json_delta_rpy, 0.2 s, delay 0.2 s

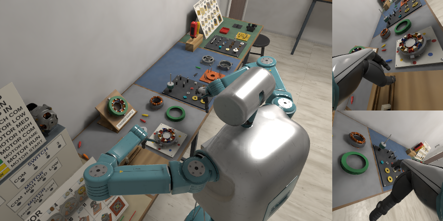R 466 -199 123, 0 0 -100, 92 -39 0, 96, tips 15 -32 111, 21 125 112, 4 125 112. L 457 204 82, -1 1 -100, -84 55 1, 12, tips 15 -27 124, 15 -66 125, 7 -43 74. Base. Camera -190 556 1062, 56 -42 -71, -61 -80 0

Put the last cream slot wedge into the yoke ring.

{"left": {"position": {"x": 0.2, "y": 33.4, "z": -0.2}, "rotation": {"roll": 0.1, "pitch": -0.4, "yaw": 16.5}}}
